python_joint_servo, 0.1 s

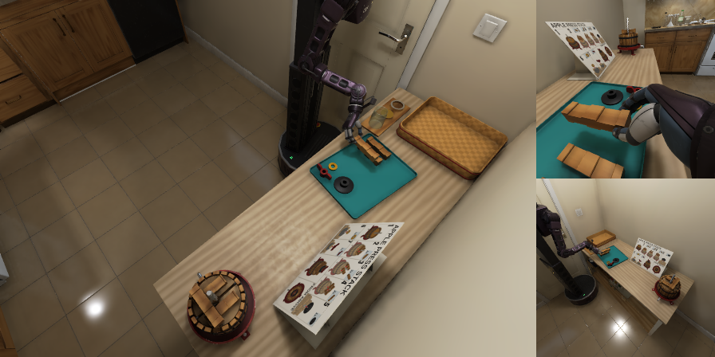R joints -21 7 5 108 -45 -69 137, 330 -360 105, 65 -26 -71, -37 -93 0, 24, tips 13 20 104, 20 57 105, 6 57 105, -8 35 47, -18 35 43. Torso joints 829. Base. Camera 476 -1229 1066, -31 43 -85, 83 56 -2
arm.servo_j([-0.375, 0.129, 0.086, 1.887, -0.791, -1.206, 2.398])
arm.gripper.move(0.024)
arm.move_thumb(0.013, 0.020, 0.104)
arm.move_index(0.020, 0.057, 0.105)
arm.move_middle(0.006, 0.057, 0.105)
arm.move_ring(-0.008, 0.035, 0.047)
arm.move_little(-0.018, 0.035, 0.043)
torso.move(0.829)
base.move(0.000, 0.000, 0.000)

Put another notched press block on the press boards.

arm.servo_j([-0.376, 0.129, 0.087, 1.885, -0.791, -1.202, 2.401])
arm.gripper.move(0.009)
arm.move_thumb(0.016, 0.048, 0.093)
arm.move_index(0.018, 0.041, 0.100)
arm.move_middle(0.005, 0.043, 0.100)
arm.move_ring(-0.008, 0.035, 0.048)
base.move(-0.001, -0.002, 0.000)
